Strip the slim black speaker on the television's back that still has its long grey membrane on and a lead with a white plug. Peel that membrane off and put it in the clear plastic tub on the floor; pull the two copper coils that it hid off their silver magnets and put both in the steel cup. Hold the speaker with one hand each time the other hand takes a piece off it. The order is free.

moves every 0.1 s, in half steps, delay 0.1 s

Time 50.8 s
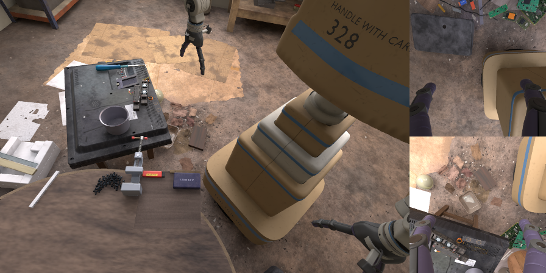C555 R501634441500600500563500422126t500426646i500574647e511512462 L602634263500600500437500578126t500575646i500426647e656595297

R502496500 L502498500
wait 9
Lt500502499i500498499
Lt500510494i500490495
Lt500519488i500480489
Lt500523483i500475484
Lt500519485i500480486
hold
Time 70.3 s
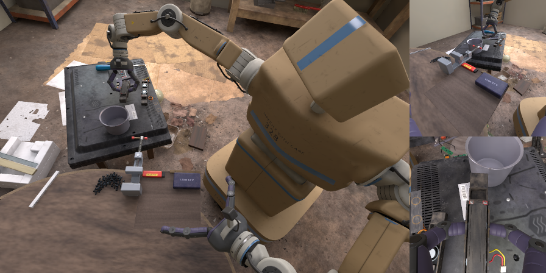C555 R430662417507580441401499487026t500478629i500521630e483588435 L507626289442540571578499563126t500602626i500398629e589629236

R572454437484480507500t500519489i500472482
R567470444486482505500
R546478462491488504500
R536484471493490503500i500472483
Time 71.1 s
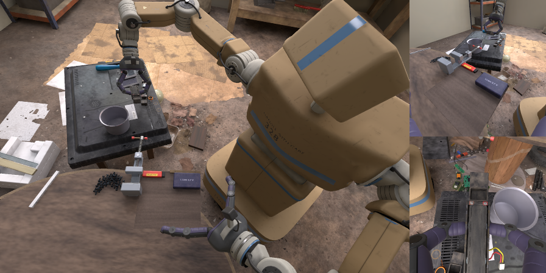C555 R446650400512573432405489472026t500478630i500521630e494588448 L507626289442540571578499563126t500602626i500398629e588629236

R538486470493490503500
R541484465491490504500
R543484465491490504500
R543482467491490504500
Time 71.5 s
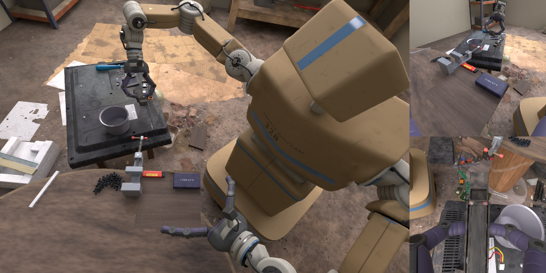C555 R453648394514569429407485466026t500478630i500520630e499591452 L507626289442540571578500563126t500602626i500398629e588629236

R543482465491488504500
R557476448486484507500
R579468426479480510500
R592462415477474511500
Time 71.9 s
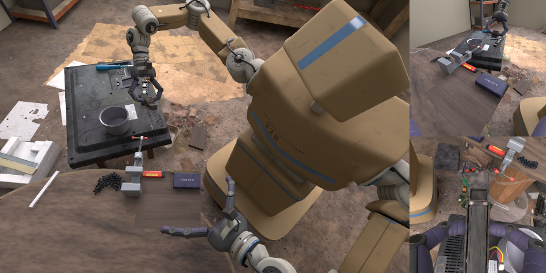C555 R463644384519565426411479459026t500478630i500520630e504589456 L507626289442541571578499563126t500602626i500398629e588629236

R590464412477470511500
R588468408478464513500
R585470401478456515500
R578474397479446518500
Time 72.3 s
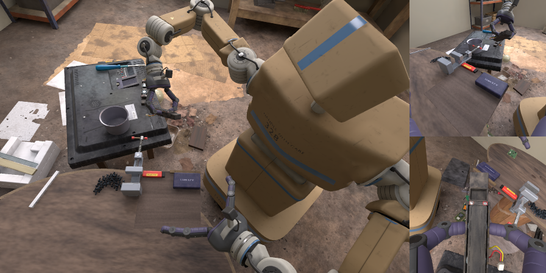C555 R482638365530555422425464445026t500478630i500520630e506591458 L507626289442541571577500563126t500602626i500398629e588629236

R569480397481440518500
R561486399483436519500
R553488404485436521500e396548350
R549490407487436522500e417514337
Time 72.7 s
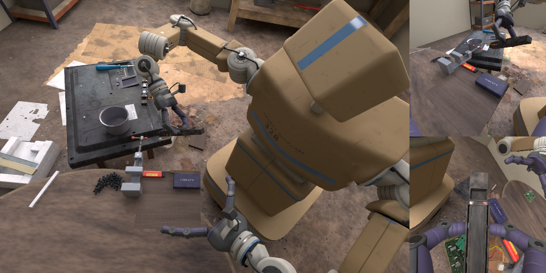C555 R497634343555551434460448425026t500478630i500520630e486603440 L507626289442541571577500563126t500602626i500398629e588629236

R549490407489436522500e436486325
R543492405489436520500e461452318
R533494405487436520500e488422316
R511498416490446514500e515406331
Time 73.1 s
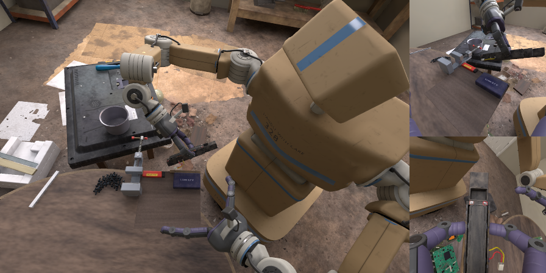C555 R507633323573556461506438422026t500478630i500520630e471600404 L507626289442541571577500563126t500602626i500398629e588629236

R490500436494460507500e539408353
R478500445493468503500e560420358
R472500444493472503500e578440360
R468498445491472504500
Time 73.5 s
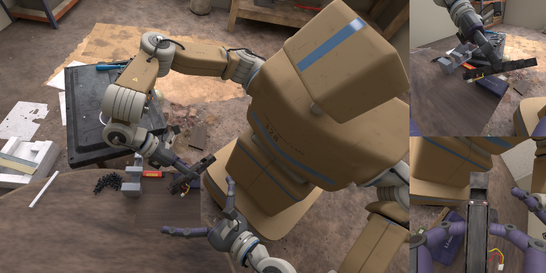C555 R506633308580559484535435433026t500478630i500520630e478581371 L507626289442540571577500563126t500602626i500398629e588629236

R472496463495476505500
R487496487498486501500
R500500500
hold
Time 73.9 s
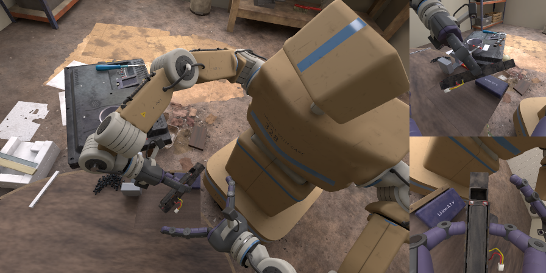C555 R500633300580560496547434442026t500478630i500520630e490578352 L507626289442540571577500563126t500602626i500398629e588629236

hold
hold
hold
R501500504
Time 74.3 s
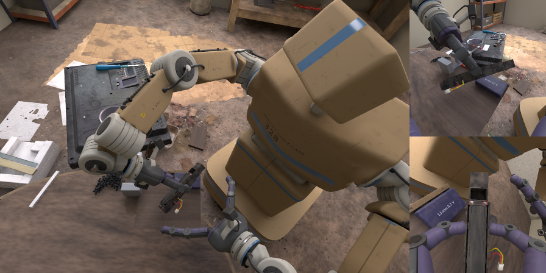C555 R500633300580560496547433442026t500478630i500520630e490578352 L507626289442540571577500563126t500602626i500398629e588629236

R501500506
hold
hold
R504498501495506505500 L489506514t500497502i500503501e498498501
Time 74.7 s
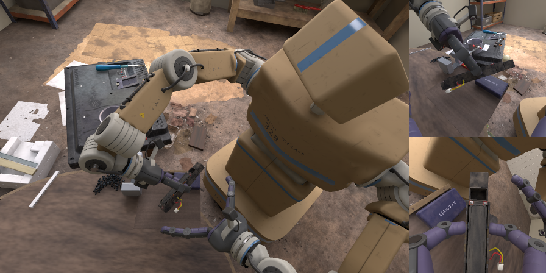C555 R500634301580560496547433442026t500478630i500520630e489578352 L507626289442540571577500563126t500602626i500398629e588629236

R504498501491512510500 L477516529i500504503e495496505
R503498503489516514500 L468522540t500489508i500517512e490496508
R503498505488518516500 L463524543t500497503i500506504e485500513
R503496505488516516500 L467522537t500489507i500519510
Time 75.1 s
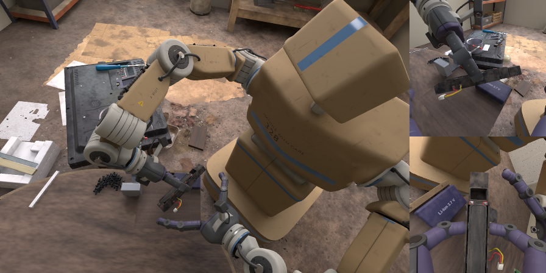C555 R500634300575564486547433442026t500478630i500520630e486576359 L503629294443541571578499563126t500598629i500403633e587628237

R503494503489514514500 L476514531t500503498i500493495
L490506518500498502500i500491494
R502496500 Li500488492
R502496500 Li500495496
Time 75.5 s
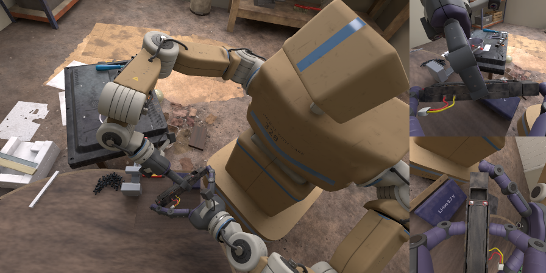C555 R500634300568569475547433442026t500478630i500520630e478580370 L497634300442541571577500563126t500595631i500407635e584629241

hold
hold
hold
R504496501 L502496500
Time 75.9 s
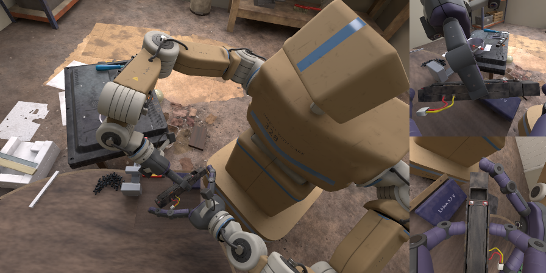C555 R499634300568569475547433442026t500478630i500520630e478580370 L497634300442540571577500564126t500597630i500402632e584629241

R504496499 L500496500i500501500
Li500501500
Li500499500
Li500498499
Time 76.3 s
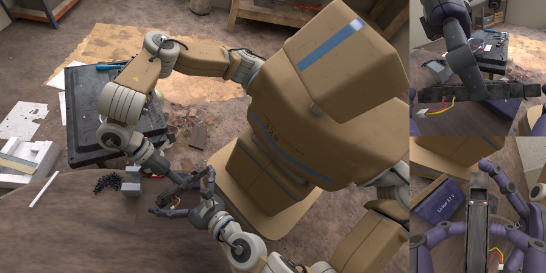C555 R500634300568569475547433442026t500478630i500520630e479580370 L497633300442540571577500564126t500597630i500404633e584629241

hold
hold
Lt500488510i500512508
hold
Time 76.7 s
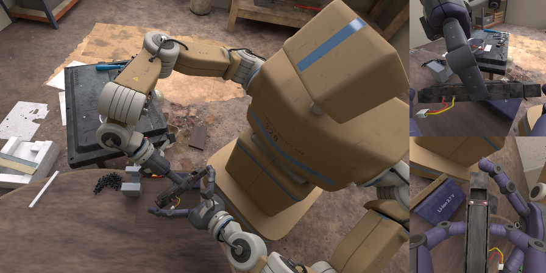C555 R500634300568569475547433442026t500478630i500520630e479580370 L497633300442540570577500564126t500597630i500402632e584629241

Lt500488509i500511507
Lt500494504i500501500
Lt500491505i500505502
Li500506502
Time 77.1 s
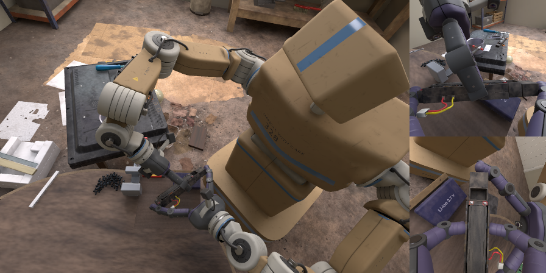C555 R499634300568569475547433443026t500478630i500520630e479580370 L497633300442540571577500563126t500590637i500409636e584629241

Li500507503
R506496501500502500500
hold
hold
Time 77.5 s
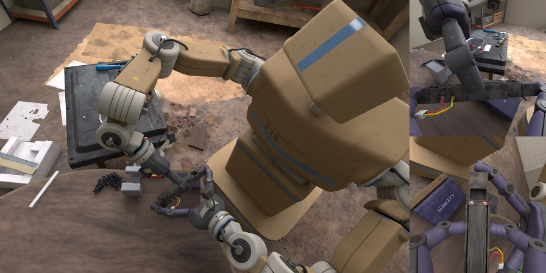C555 R499634300567569474547433442026t500478630i500520630e478580370 L497633301442540571577500563126t500589637i500410636e584629241

hold
hold
Lt500485508i500518509
Lt500473511i500536513
Lt500461513i500554513
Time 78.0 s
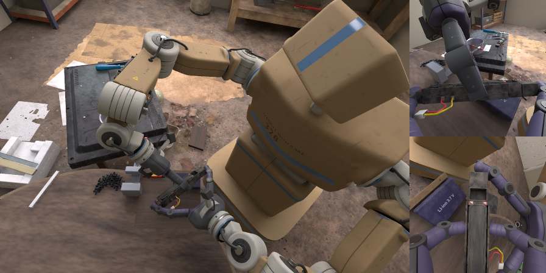C555 R499634300567569474547433442026t500478630i500520630e478580370 L497633301442540571577500563126t500589637i500411636e584629241

Li500554512
hold
hold
Rt500510495i500484493
Rt500501500i500499500
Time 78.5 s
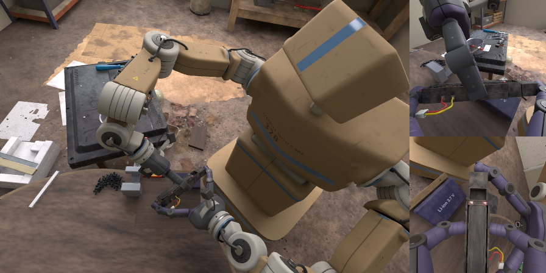C555 R499634300567569474547433442026t500478630i500520630e478580370 L497633301442540571578500563126t500587638i500414637e584629241

Rt500498500i500502500
Rt500496500i500504500
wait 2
Rt500499500
Ri500501500 Li500554511
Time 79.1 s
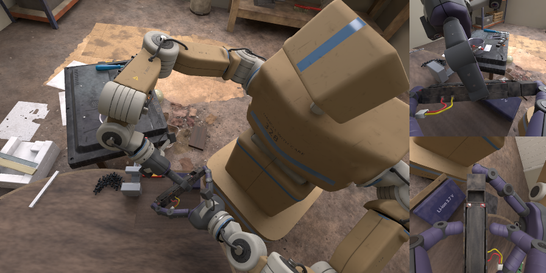C555 R500634300568569474547433442034t500473630i500524630e478580370 L497634300442540571577500564126t500587638i500413637e584629241

hold
hold
R499492506
R493482513
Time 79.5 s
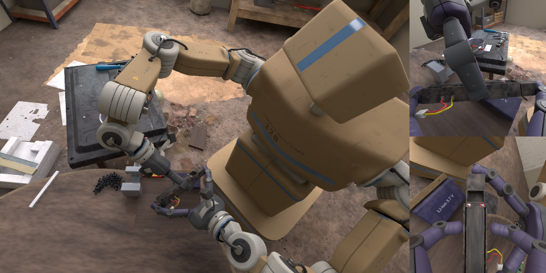C555 R500634300568569474546433442036t500472630i500525630e478580370 L497634300442540571577500564126t500587638i500413637e584629241

R489478514497504505500t500501500i500501500
R488482509491512512500
R487488503486520517500t500501500 Lt500465511i500555511
R486494497483524521500t500501500
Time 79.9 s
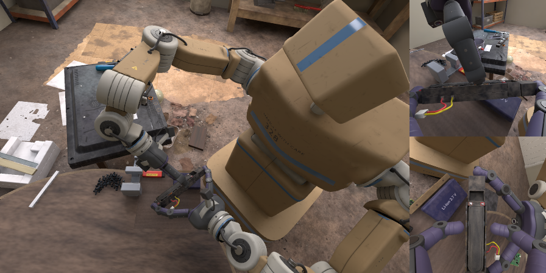C555 R497631302563571469547433442036t500473630i500525630e477579376 L497633300442540571577500564126t500587638i500413637e584629241

R488494491483524521500
R492494492486520517500e490512541
R495496495489514512500
hold
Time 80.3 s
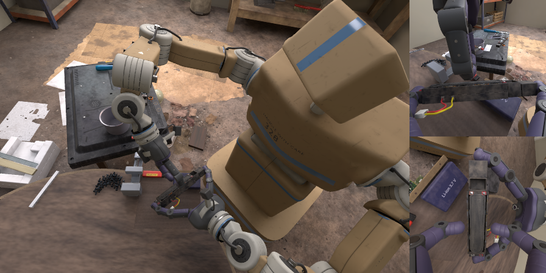C555 R493630300546575452547433442035t500474630i500525630e473584388 L497634300442540571577500564126t500587638i500414637e584629241

hold
hold
Rt500505500i500495500
hold
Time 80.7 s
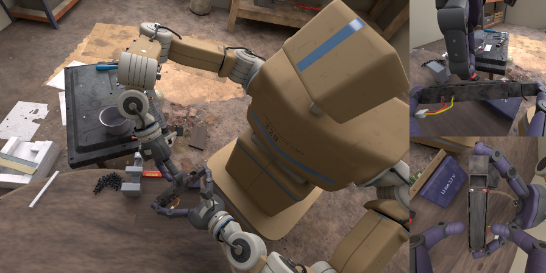C555 R493630300543574449547433442035t500474630i500525630e473584390 L497634300442540571577500564126t500587638i500414637e584629241

Ri500495500
Rt500500499i500497499
Rt500506497i500489495 Lt500465511i500556511
Rt500500499i500496499
Rt500506497i500489495
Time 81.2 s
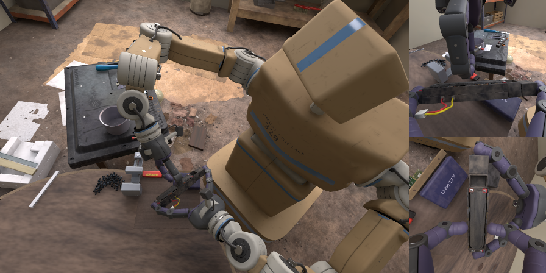C555 R493630300543574449547433443023t500479629i500519629e473584390 L497634300442540571577500564126t500587638i500414637e584629241

Rt500498502i500505503
R502498499500500502500
R505502497500498502500
R507506496500498502500
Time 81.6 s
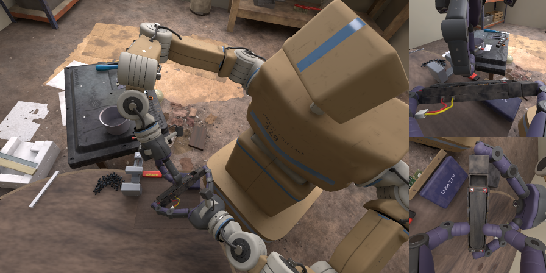C555 R493630300543574449547433443019t500481629i500516629e473584390 L497634300442540571577500564126t500587638i500414637e584629241

R505506495
R505504495i500501500
R507504496
hold
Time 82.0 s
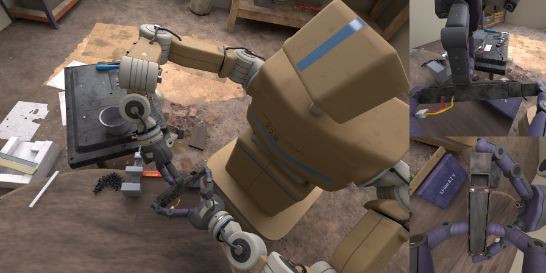C555 R494632298543575449548433443023t500479630i500519630e473585389 L497634300442540570577500564126t500587638i500414637e584629241

R504500499 L501494502500500500500
L501494502
hold
Ri500502502
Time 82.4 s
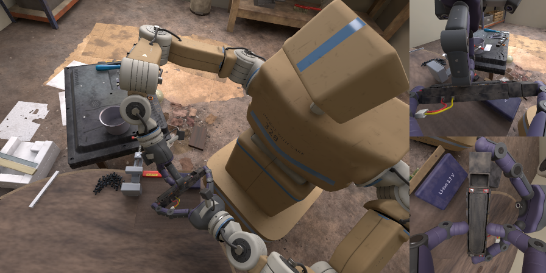C555 R494632298543575449548433443023t500479630i500519629e473585389 L497634300442541570577500564126t500587638i500414637e584629241

Rt500505500i500497501 Lt500466512i500557511
Ri500496501
hold
Rt500498500i500496501
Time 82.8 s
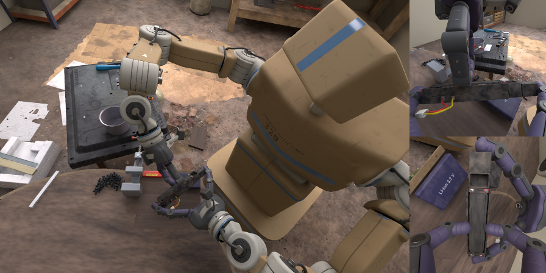C555 R494632298543575449548433443018t500483630i500517630e473585389 L497634300442541570577500564126t500587638i500414637e584629241

Rt500502499i500496499
Rt500502498i500496498
Rt500504498
Ri500496499
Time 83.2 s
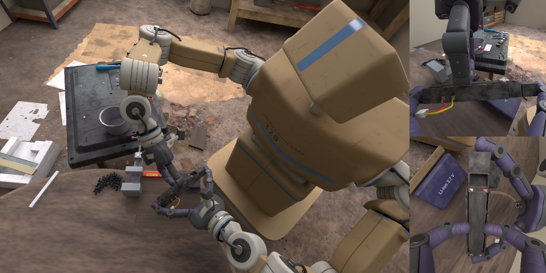C555 R494632298543575449548433443017t500482630i500516630e473585389 L497634300442541570577500564126t500588637i500414637e584629241

Rt500504499
hold
Ri500495499
R502498500
R501496502
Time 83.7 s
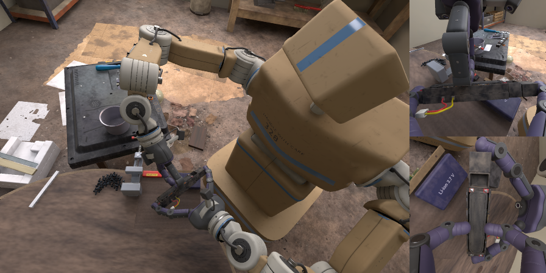C555 R494632298543575449548433443017t500482630i500516630e473585389 L497634300442541570577500564126t500588637i500415637e584629241

R500494502
R499492504 L502496500
R499492504t500504498i500494497
R499492504i500492496
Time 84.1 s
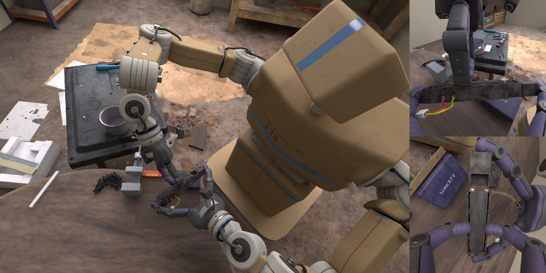C555 R494631299543575449548433443017t500483630i500516631e473585389 L497633301442540571577500564126t500588637i500415637e583629241

R497490505t500505498i500491496
R497488505t500505497i500490495
R497488505t500505498i500492497 Lt500467512
R499488506t500504498i500495498
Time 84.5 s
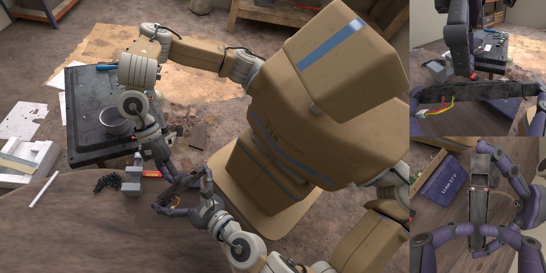C555 R493630300543575449548433443004t500487628i500508627e473584390 L497633301442541570577500564126t500588637i500415638e583629241

R499490506t500501502i500500504
Rt500501503i500500504
Rt500502503i500499504
R502496500t500504501i500497501
Rt500505500
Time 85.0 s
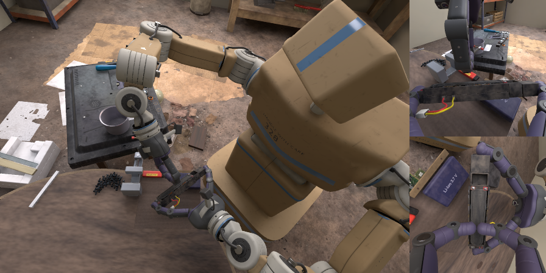C555 R492629300543575449548433443000t500490630i500506630e473583391 L497633301442541570577500564126t500588637i500415638e583629241

Rt500501499i500498499
Rt500498499i500501499
Rt500492499i500507499
Rt500489501i500513500
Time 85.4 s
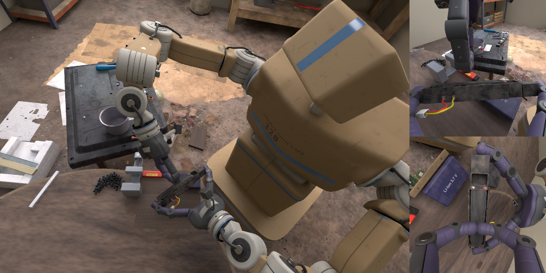C555 R492629300543575449548433443000t500491630i500506630e473583391 L497633301442541570577500564126t500588637i500415638e583629241

Rt500490501i500513501
Rt500494500
hold
Ri500502500
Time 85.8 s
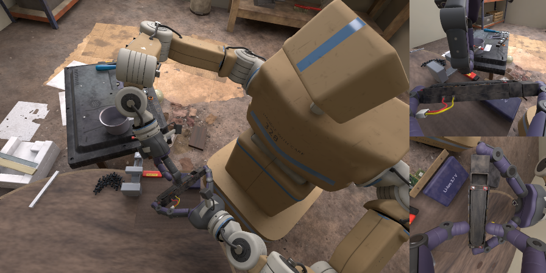C555 R492629300543575449548433443023t500480630i500519631e473583391 L497633301442541570577500564126t500588637i500415638e583629241

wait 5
R504502499
R507506496
R510508494498498500500
R510508492
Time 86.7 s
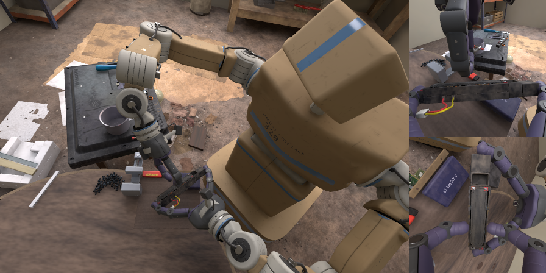C555 R492630300543575449548433443024t500480630i500520631e473584390 L497633301442541570577500564126t500588637i500415638e583629241

R508506494
R507504496
R505504495
R505504495
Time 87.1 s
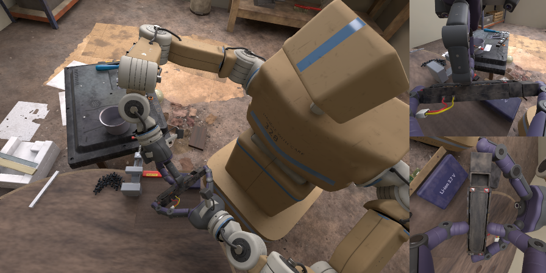C555 R494632299544574449549433444024t500480630i500520631e473585390 L497633301442541570577500564126t500588637i500415638e583629241

R505504497
hold
hold
Rt500504500i500498501
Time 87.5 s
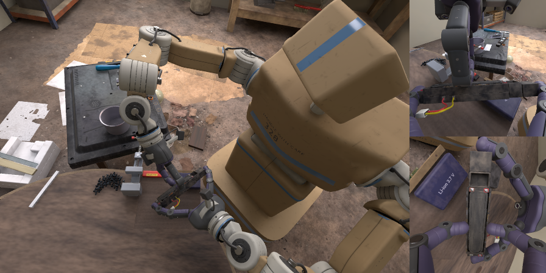C555 R494632298544574449549433444023t500480630i500519630e473586389 L497634300442541570577500564126t500588637i500415638e584629241

Rt500505500i500496501
Rt500505500
Rt500499500i500496501
Ri500499501
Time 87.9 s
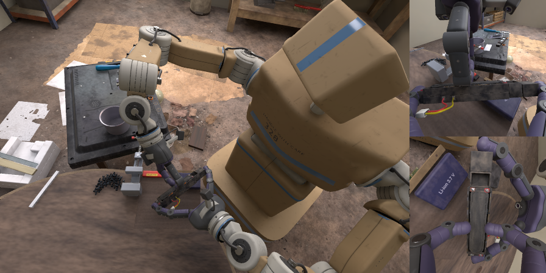C555 R494632298543574449549433444018t500483630i500517630e472586389 L497634300442541570577500564126t500588637i500415638e584629241

Rt500502498i500496498
hold
Rt500504499i500496499
hold
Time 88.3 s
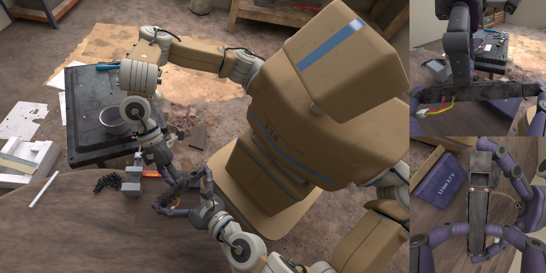C555 R494632298544574449549433444018t500482629i500516629e472586389 L497634300442541570577500564126t500588637i500415638e584629241

Rt500504499i500495499
Rt500503499i500496499
hold
hold
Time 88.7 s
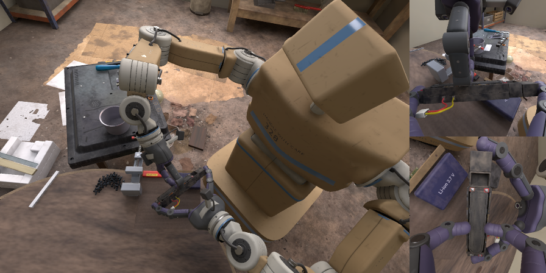C555 R494632298544574449549433444017t500482630i500516629e472586389 L497634300442541570577500564126t500588637i500415638e584629241

hold
R504498501
hold
R502498500
R502498500
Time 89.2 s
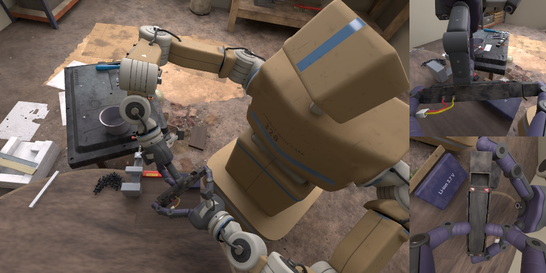C555 R494632298543574449549433444017t500482630i500516630e472586389 L497634300442541570577500564126t500588637i500415638e584629241

hold
hold
R502498500
hold
R501498502
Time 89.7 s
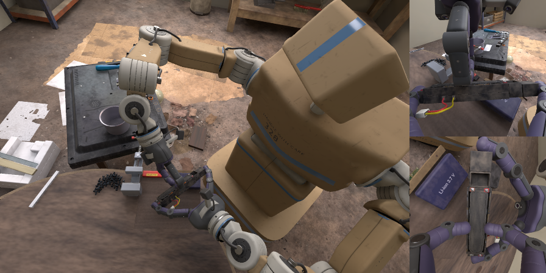C555 R494632298544574449549433444017t500482630i500516630e473586389 L497634300442541570577500564126t500588637i500415638e584629241

hold
R502496500
hold
hold
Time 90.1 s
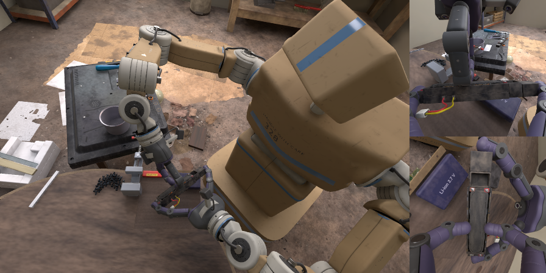C555 R494632298544574449549433444017t500483630i500516630e473586389 L497633301442541571577500564126t500588637i500415638e583629241

hold
hold
R501496502
hold
Ri500494498
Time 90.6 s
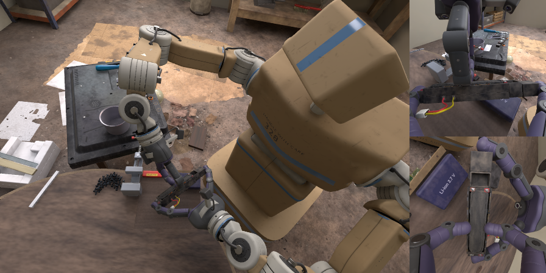C555 R494632299544574449549433444017t500483630i500517630e473586389 L497633301442541571577500564126t500588637i500415638e583629241

R501494502
hold
hold
hold
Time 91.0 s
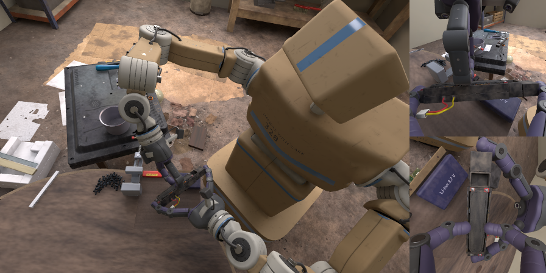C555 R494632299544574449549433444017t500483630i500516631e473585390 L497633301442541571577500564126t500588637i500415638e583629241

R500494502
hold
Rt500504498i500493496
Rt500505498
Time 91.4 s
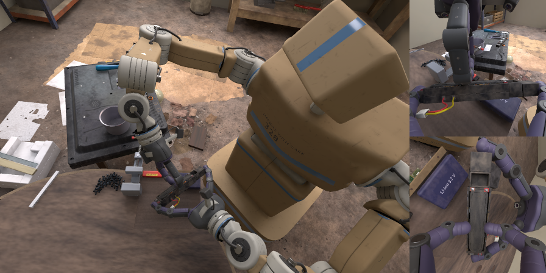C555 R494631299544574449549433444017t500483630i500516631e473585390 L497633301442541570577500564126t500588637i500415638e583629241

Ri500492495
Rt500506498i500491495
Rt500506497i500490494
Rt500507497i500489494
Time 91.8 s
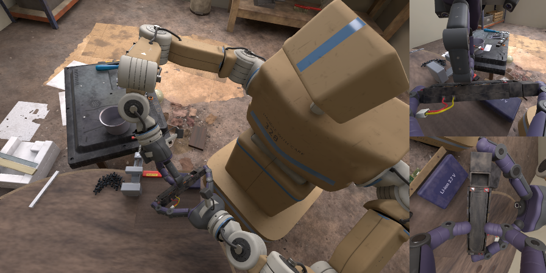C555 R493631299543574449549433444017t500483631i500516631e473585390 L497633301442541570577500564126t500588637i500415638e583629241

Rt500507496i500488493
hold
R501494502t500508496i500486492
hold
R499492504t500509495i500484491
